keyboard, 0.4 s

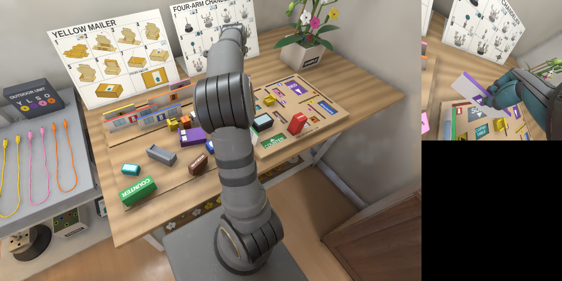R 81 459 651, 3 100 -1, 27 0 96, 4, tips 13 28 105, 18 44 106, 4 46 106. Base. Camera 613, 0 80 60, 100 0 0

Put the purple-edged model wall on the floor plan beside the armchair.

> d67 w8 e16 l1 x4
